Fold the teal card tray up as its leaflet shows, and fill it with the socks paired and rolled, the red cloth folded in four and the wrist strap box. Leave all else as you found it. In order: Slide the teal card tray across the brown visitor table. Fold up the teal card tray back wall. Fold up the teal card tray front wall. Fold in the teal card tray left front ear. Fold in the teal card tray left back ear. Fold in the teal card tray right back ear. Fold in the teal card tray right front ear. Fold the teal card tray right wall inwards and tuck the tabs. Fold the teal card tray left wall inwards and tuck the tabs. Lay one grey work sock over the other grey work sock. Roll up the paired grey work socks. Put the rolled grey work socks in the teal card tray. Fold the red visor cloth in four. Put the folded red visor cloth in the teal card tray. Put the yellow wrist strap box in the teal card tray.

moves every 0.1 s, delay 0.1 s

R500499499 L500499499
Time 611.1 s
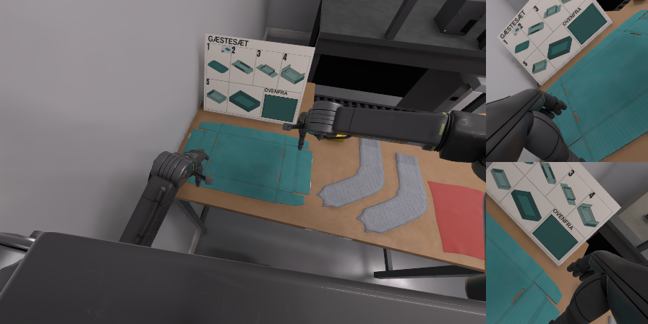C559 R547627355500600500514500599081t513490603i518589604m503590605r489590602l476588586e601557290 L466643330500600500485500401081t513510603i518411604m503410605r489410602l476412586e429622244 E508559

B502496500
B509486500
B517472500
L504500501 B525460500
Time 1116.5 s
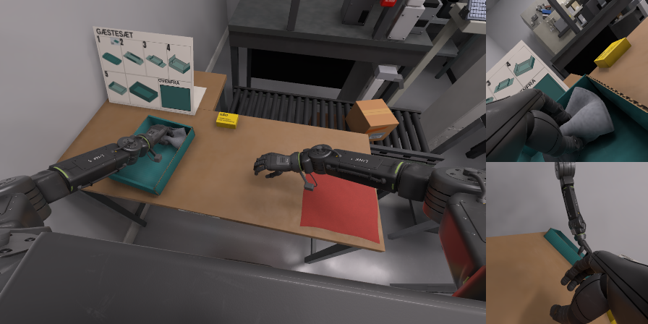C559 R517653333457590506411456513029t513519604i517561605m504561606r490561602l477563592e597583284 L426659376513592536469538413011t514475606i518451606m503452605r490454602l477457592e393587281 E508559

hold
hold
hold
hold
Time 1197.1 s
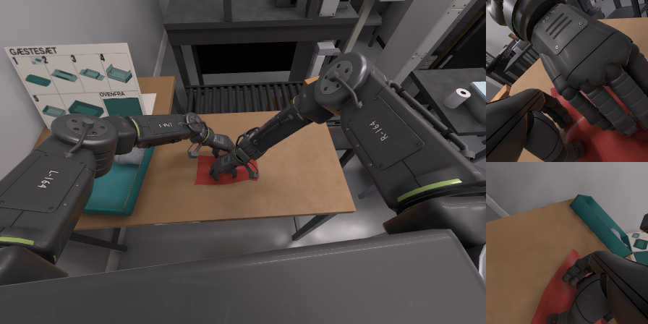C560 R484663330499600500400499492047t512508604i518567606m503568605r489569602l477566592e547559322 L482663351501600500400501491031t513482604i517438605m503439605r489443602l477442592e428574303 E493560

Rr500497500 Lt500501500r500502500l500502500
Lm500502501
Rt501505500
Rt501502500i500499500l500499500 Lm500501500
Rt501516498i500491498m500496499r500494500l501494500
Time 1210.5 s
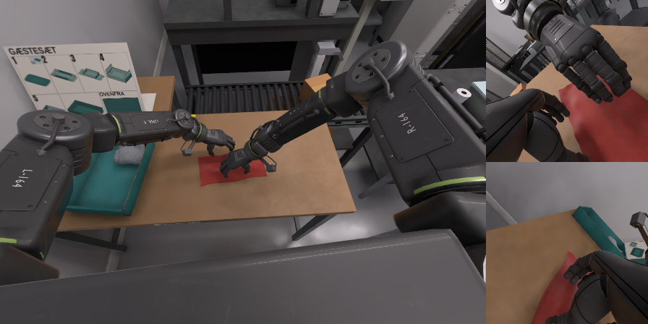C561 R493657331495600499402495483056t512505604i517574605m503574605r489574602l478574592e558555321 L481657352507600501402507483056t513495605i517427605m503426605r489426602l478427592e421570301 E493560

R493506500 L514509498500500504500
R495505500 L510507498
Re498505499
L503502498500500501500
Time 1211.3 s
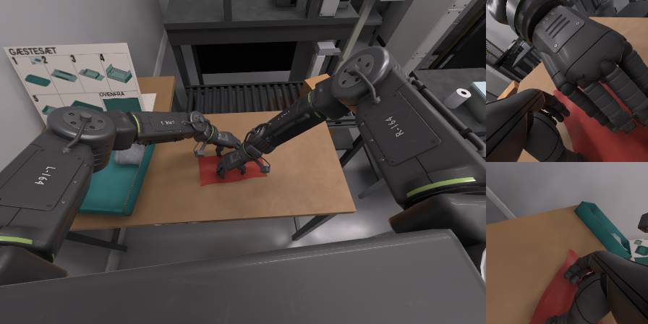C561 R491660331498600500401498483056t512505604i517574605m503574605r489574602l478574592e554557321 L487660352502600500401502483056t513495605i517427605m503426605r489426602l478427592e429571303 E493560

R500500499 L500500499
R500502499 L500501498
R500504499 L500503498
R500505499500500499500e499508499 L500505497
R500505500 L500506498
R500505500 L500506498
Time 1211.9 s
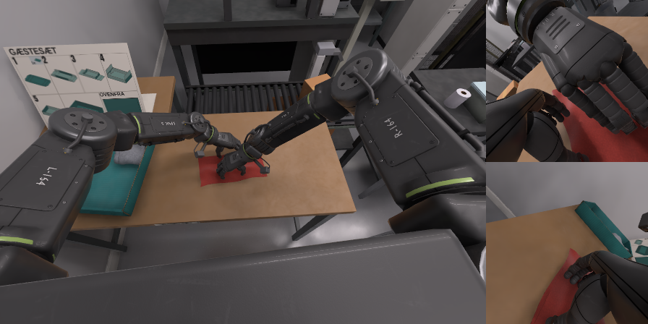C561 R491661331498600500401498483056t512505604i517574605m503574605r489574602l478574592e554558321 L487661352502600500401502483056t513495605i517427605m503426605r489426602l478427592e429572303 E493560

R500505500 L500505498
R500504499 L500504498
R500503499 L500503498
R500503499e502508499
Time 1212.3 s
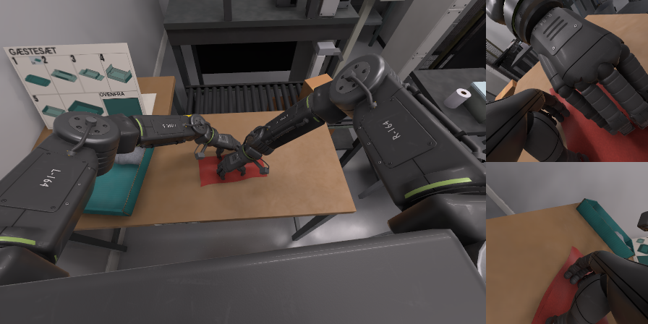C561 R491663331499600500401499483056t512505604i517574605m503574605r489574602l478574592e554560321 L487663352502600500401502483056t513495605i517427605m503426605r489426602l478427592e429573302 E493560

Rt501501500 L500502499
L500502499
R501502499
hold
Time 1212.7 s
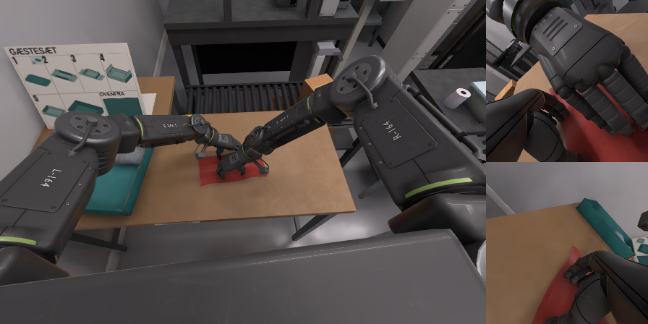C560 R490663332499600500401499483057t512504604i517574605m503573605r489574602l478574592e555560321 L486663352502600501401502483056t512495604i517427605m503426605r489426602l478427592e430573303 E493560

Rt501502501
Lt500499500
Rt502509500i500494500m500494500r500493500l497504499
Rt503513500i500487500m500487500r500488500l496502500
Rt503512500
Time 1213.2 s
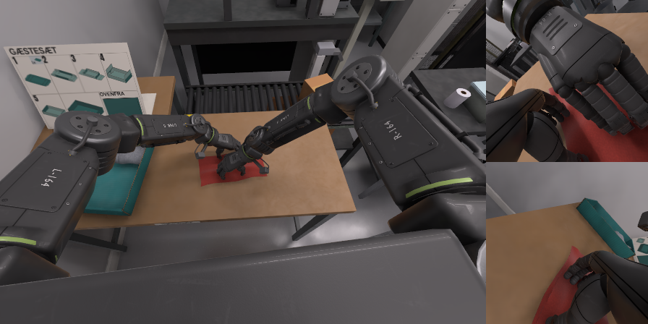C560 R491663332499600500401499483055t512505605i517573605m503573605r489573602l477575592e555560321 L486663352501600500401501483056t512495604i517427605m503426605r489426602l478427592e430573303 E493560

Rl499498500
Rl500498500
Rl501497501
Rl502494501 Lt501499500
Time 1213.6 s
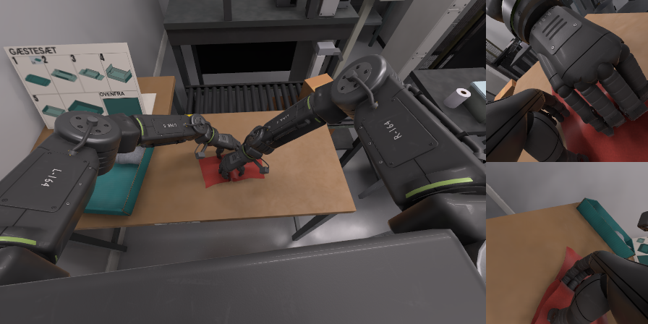C560 R491663332499600500401499483035t514514605i517562605m503561605r489562602l474574592e555560321 L486663352501600500401501483056t512495604i517427605m503426605r489426602l478427592e430573303 E493560

Rl501495501
Rl500498500
Rl500498500
hold
Rl501497500
Rl501497499
hold
Rl501497499 Lt500499501
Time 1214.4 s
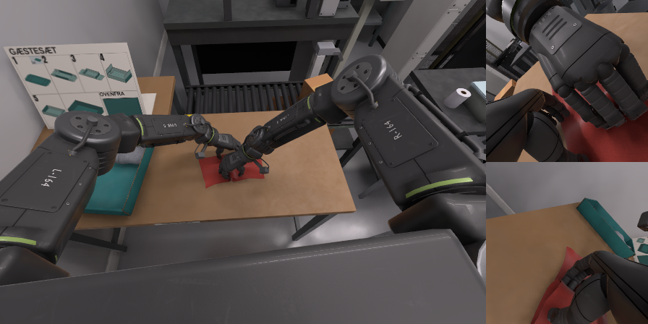C560 R491663332499600500401499483035t514514605i517561605m503561605r489562602l476565592e555560321 L486663352501600500401501483056t513495604i517427605m503426605r489426602l478427592e430573303 E493560

Lt502492500i500506500m500506500r500506500l499503500
Lt502487500i500512500m500512500r500513500l498505501
Lt502488500l498505500
Ll500505500
Lm500503500l501504500
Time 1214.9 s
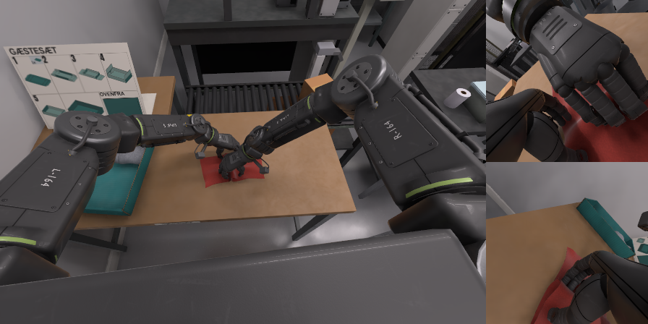C560 R491663332499600500401499483034t514514605i517561605m503561605r489562602l477563592e555560321 L486663352501600500401501483040t514489604i517436605m503436605r489436603l476431592e430573303 E493560

Ll501504500
hold
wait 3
Rt502513500i501492501m500491501r500491501l500488500
Rt502518500l499489500
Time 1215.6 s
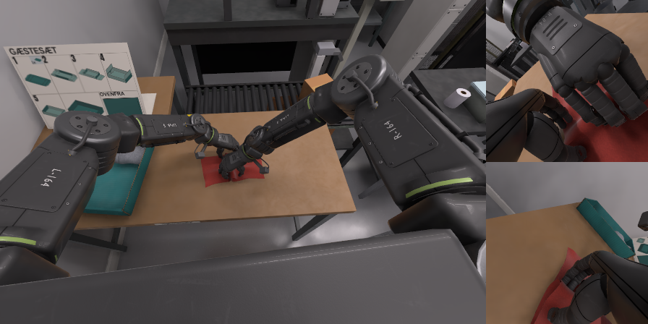C560 R491663332499600500401499483034t514514605i517561605m503561605r489562602l477563592e555560321 L486663352501600500401501483035t514486605i517438605m504439605r489439602l477437592e430573303 E493560

Ri500492501m500490500r500491501l500489500
Ri500491499m500493499r501493499
hold
hold
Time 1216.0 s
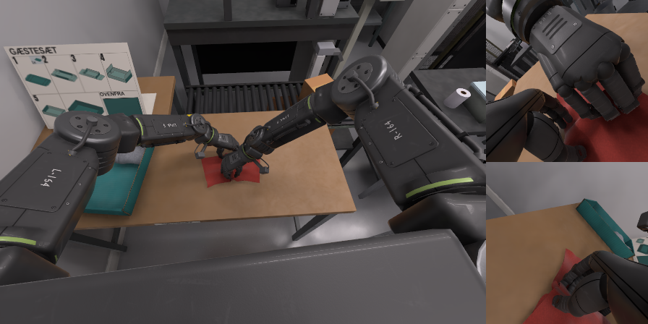C560 R491662332499600500401499483008t516530605i518552606m503550606r489551602l476551592e555560321 L486663352501600500401501483034t514486605i517438605m504439605r489439602l477437592e430573303 E493560

hold
hold
hold
Lt502487500i501508501m500509501r500510500l500512500
Lt502482500l500513500
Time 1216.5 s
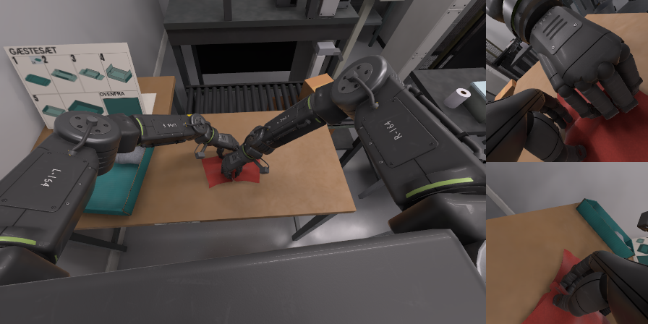C560 R491663332499600500401499483005t516531605i518549606m503549605r490549602l477550592e555560321 L486663352501600500401501483034t514485605i517438605m504439605r489439602l477437592e430573303 E493560

Li501508501m500510500r500510500
Li500509499m500507499r500506499
hold
Li499505499r500502500
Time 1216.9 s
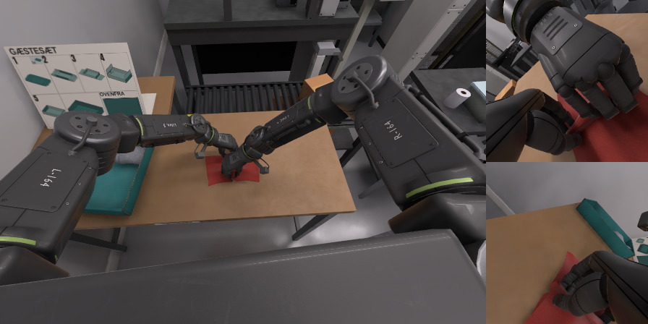C560 R491663332499600500401499483005t516531605i518549606m503549605r490549602l477550592e555560321 L486663352502600501401502483008t516470605i518449606m503450606r489451602l477450592e430573303 E493560

hold
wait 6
Rt497503500i499496500m500497500r500498500l500497500 Lt497496500i500503500m500503500r500503500l500504500
Rt497506500i499494500m500495500r500496500l500495500 Lt497494500i500505500m500505500r500506500l500506500
Ri500493500m500495500l500495500 Lt497499499i500505500m500506500l500506500
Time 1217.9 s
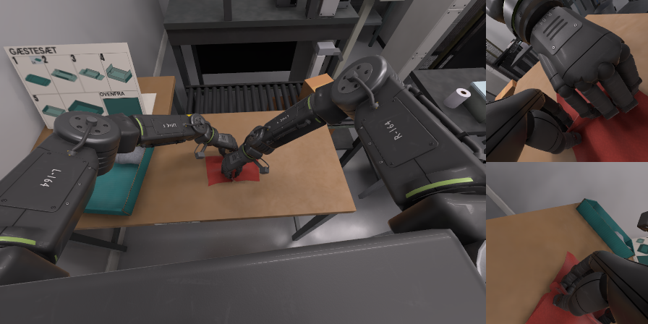C560 R491663332499600500401499483004t515531605i518549606m503548606r490548602l476549592e555560322 L487663352502600500401502483004t515469605i517452606m503452606r489453603l477452592e430573303 E493560

Rt498502499i500491498m500494499r500496500l500494500 Li500506499m500506499r500506500l500506499
Ri500492498m500493499r500496500l501494500 Li500507499m500507499r500506500l500505499
Ri499496499m500493499r500495500 Li500507498m500507499
Rt499505499i499496499m500497499r500494500
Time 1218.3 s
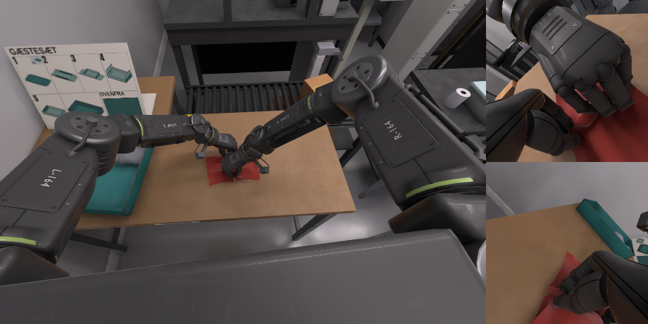C560 R491662332499600500401499483001t514531606i518544606m503544606r490544602l476543592e555560322 L487663352502600501401502483002t514470605i518456606m503456606r489459603l477458592e430574303 E493560

Rt501521493i499489496m501496497 Lt499489497m500503498
Rt503535482i498481490m501492494 Lt501473489i498513495m501506496
Rt506544472i497474486m501488492 Lt504461478i497520489m501510493
Lt504459474i496523488m501512493
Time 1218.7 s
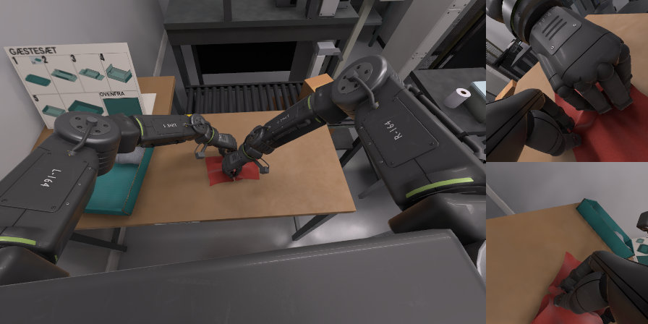C560 R491662332499600500401499483000t514532605i519544606m503544606r489541603l477540592e555560322 L487663352502600501401502483000t515470605i520458606m503458606r489462603l477460591e430573303 E493560

Lt504458474i494522488m501513493
L500501499t504459474i496523487
R500503499
Li497525486m502514492
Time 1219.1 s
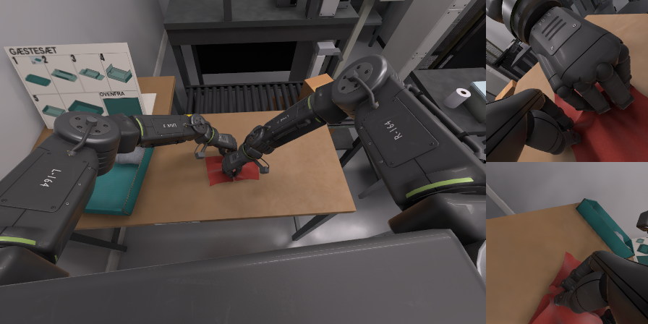C560 R491662332499600500401499483000t514533605i518544606m505544606r489540603l477540592e555560322 L487663352502600500401502483000t515468605i518457606m503458606r489462603l477460591e430573303 E493560

Li497525486
hold
Lm502513492
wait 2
R500501498 L500499499
R500499498 L500497499
R500496498 L499494499
R500492498 L499490499
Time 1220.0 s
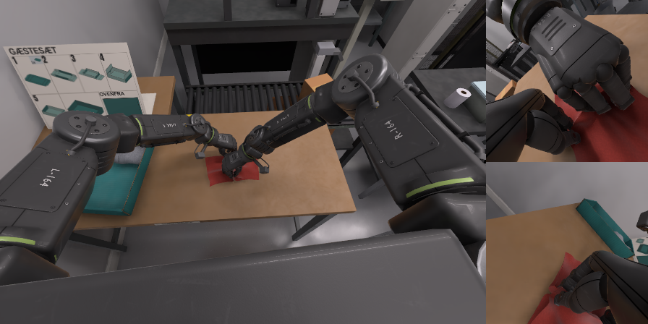C560 R491662332499600500401499483000t514533605i518544606m505544606r489540603l477540592e555560321 L487663352502600500401502483000t515468605i518457606m503458606r489462603l477460591e429573303 E493560

R500486498 L499485499
R501481499 L500481499
R501478499 L500478499
R501477499 L500476499
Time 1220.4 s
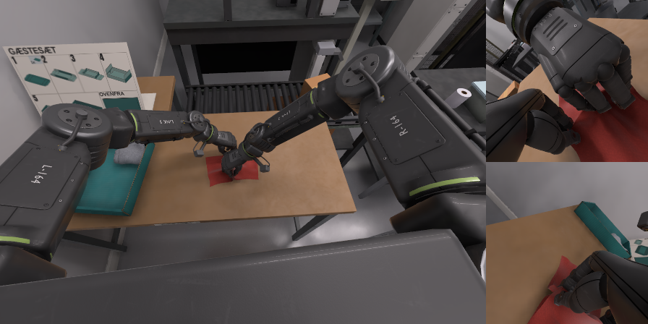C561 R491659331499600500401499483000t514533605i518544606m505544606r490540603l477540592e556557321 L487659352502600501401502483000t515468605i518456606m503458606r489462603l477460591e428570303 E493560

R500476499 L500476498
R500476499 L500476499
R500479499 L500479499
R500483498 L500483499
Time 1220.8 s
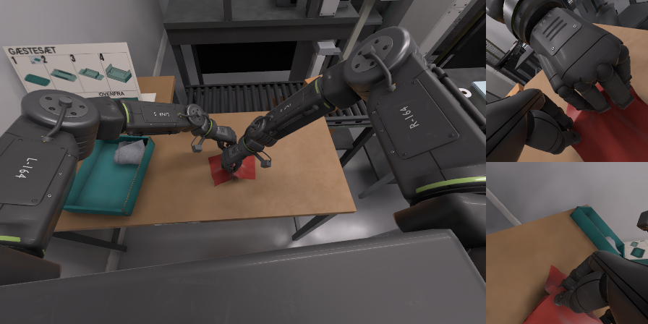C561 R491651331499600500401499483000t514533605i518544606m505544606r490540603l477540592e557550322 L487651352502600501401502483000t515468605i518456606m503458606r489462603l477460591e425563304 E493560

L500489498
hold
hold
hold
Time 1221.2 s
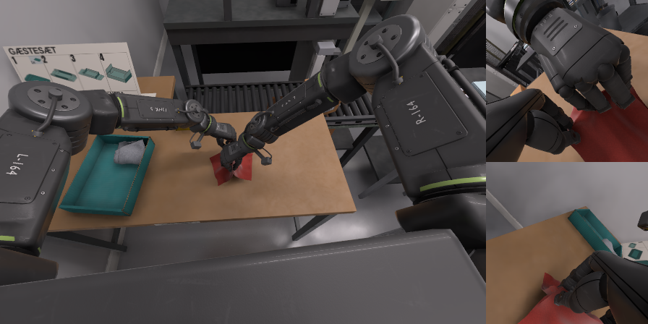C561 R491648331499600500401499483000t514533605i518544606m505544606r490540603l477540592e557546322 L487648352502600501401502483000t515468605i518456606m503458606r489462603l477460591e424560305 E493560

hold
R500494499500499500500 L500494499500499500500
R500489499500498500500 L500489499500498500500
R500482498 L500482498
R499477497500500500500 L501476498500499500500
R499473497 L500473497500501500500
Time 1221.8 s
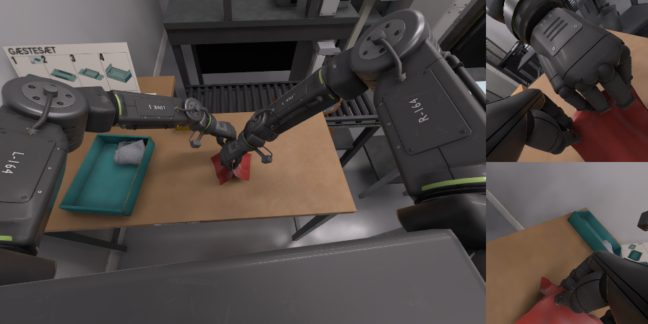C561 R491646331499600500402499482000t514533605i518544606m505544606r490540603l477540592e557544322 L487646352502600500402502482000t515468605i518456606m503458606r489462603l477460591e423557305 E493560

R499472497500502500500 L500471497500502500500
R499471497500502500500 L500471497
R498472495500502500500 L500471496500503500500
R496475490500504501500 L499475491500504500500
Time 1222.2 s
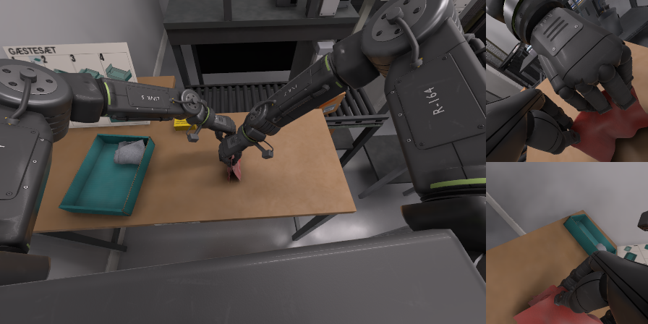C561 R490638331499600500401499483000t514533605i518544606m505544606r490540603l477540592e557536321 L486637351502600501401502483000t515468605i518456606m503458606r489462603l477460591e422551305 E493560

R494479485500505501500 L498479485500506499500
R492483480500506501500 L497483480500507499500
R491484477500507501500 L497484478500507499500
R491485476499508501500 L496485477500507499500
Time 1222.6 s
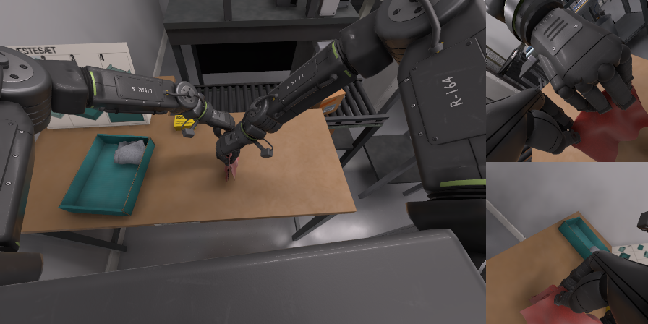C561 R489631327498600500401498488000t514533605i518544606m505544606r490539603l477540592e558530320 L486631348502600501401502488000t515468605i518456606m503458606r489462603l477460591e419545304 E493560

R491485476500508501500 L496485477500507499500
R492485476499508501500 L496485477499508498500
R491485477500507502500 L496485477499508498500
R491486476500507502500 L496485476499508498500
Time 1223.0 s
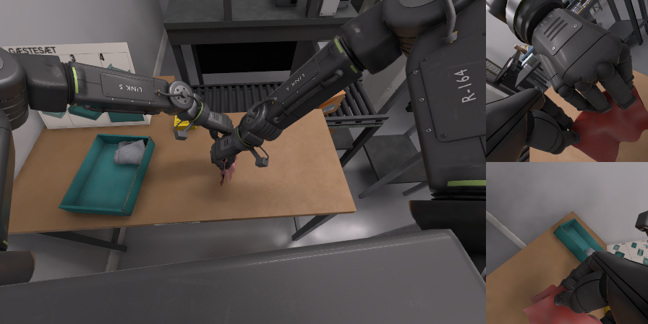C561 R486626321497600500400497496000t514533605i518544606m505544606r490539603l477540592e558526319 L485626341504600501400504495000t515468605i518456606m503458606r489462603l477460591e415541302 E493560

R491486477500507502500 L496485477500507499500
R491485478500507501500 L496485478500507499500
R492485480500507500500 L496485480500507500500
R494488485 L497488485
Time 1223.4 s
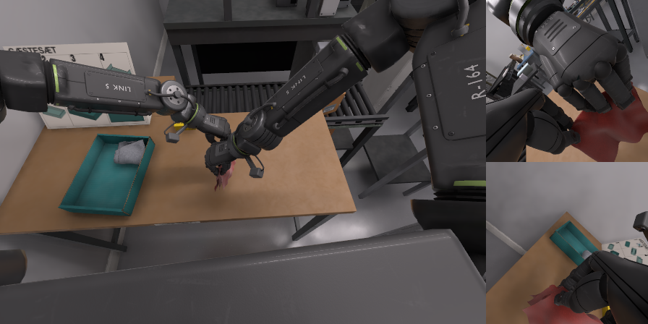C561 R483622314495600501400495504000t514533605i518544606m505544606r490539603l477540592e558524318 L484622335505600500400505503000t515468605i518456606m503458606r489462603l477460591e410538300 E493560

hold
hold
hold
hold
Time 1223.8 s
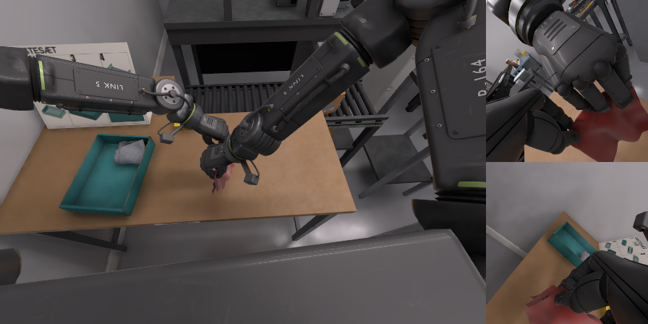C561 R482619311496600501400496508000t514533605i518544606m505544606r490539603l477540592e556522318 L483619332505600500400505507000t515468605i518456606m503458606r489462603l477460591e409536298 E493560

hold
hold
hold
hold
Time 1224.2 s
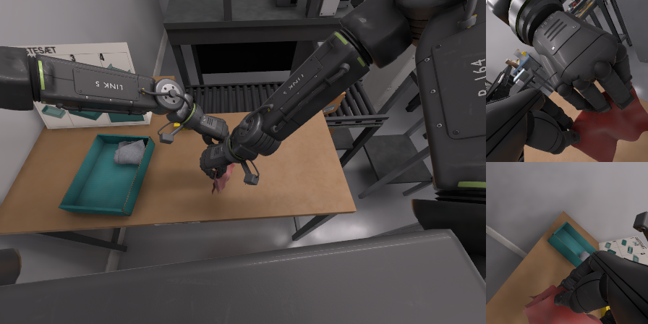C561 R482619311496600501400496508000t514533605i518544606m505544606r490539603l477540592e556521318 L483619331505600500400505508000t515468605i518456606m503458606r489462603l477460591e409536298 E493560

hold
B500501500
B500507500
B501518500
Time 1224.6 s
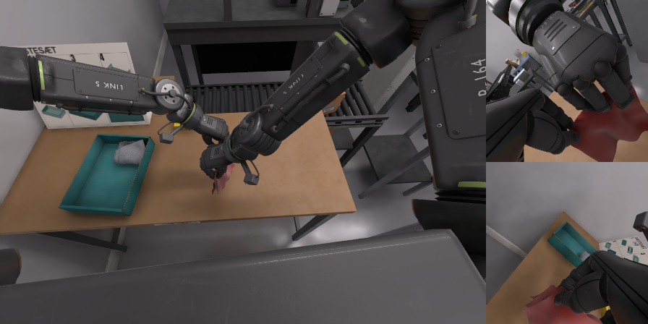C561 R482619311496600501400496508000t514533605i518544606m505544606r490539603l477540592e556521318 L483619331505600500400505508000t515468605i518456606m503458606r489462603l477460591e409536298 E493560

B502531500
R495500498500500500500 B502542500
B502552501
B502558501
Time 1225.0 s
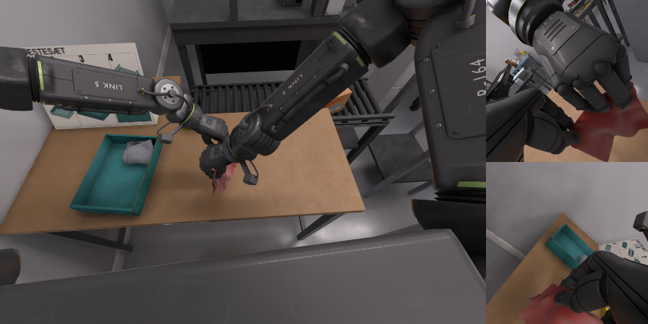C561 R481619311495600501400495508000t514533605i518544606m505544606r490539603l477540592e554522318 L482619331505600500400505508000t515468605i518456606m503458606r489462603l477460591e406536298 E493560

B503562501
B503563500
B503561500
B502556501
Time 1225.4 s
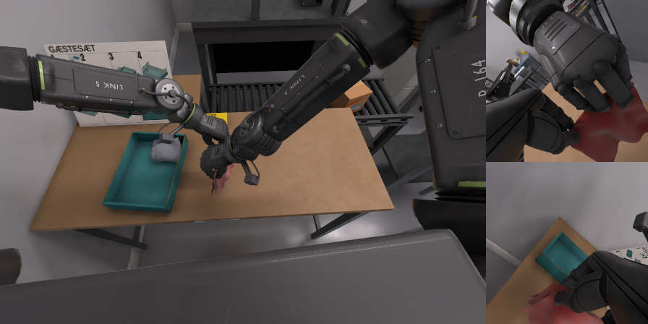C561 R482619311495600501400495508000t514533605i518544606m505544606r490539603l477540592e557522318 L483619331505600500400505508000t515468605i518456606m503458606r489462603l477460591e409536298 E493560

B502549501
R502499499 B502540500
B501529500
B500516500
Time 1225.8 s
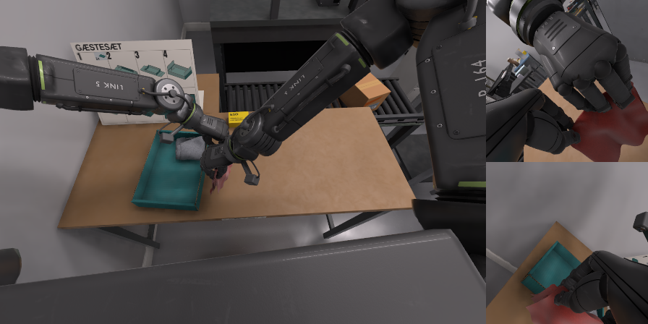C560 R482619311495600501400495508000t514533605i518544606m505544606r490539603l477540592e559522318 L484619331506600500400506508000t515468605i518456606m503458606r489462603l477460591e410536299 E493560

hold
hold
hold
hold
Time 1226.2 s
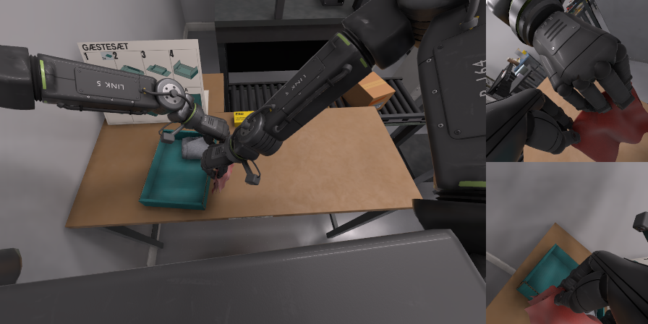C561 R482619311495600501400495508000t514533605i518544606m505544606r490539603l477540592e558522318 L484619331505600500400505508000t515468605i518456606m503458606r489462603l477460591e410536299 E493560

hold
hold
hold
hold
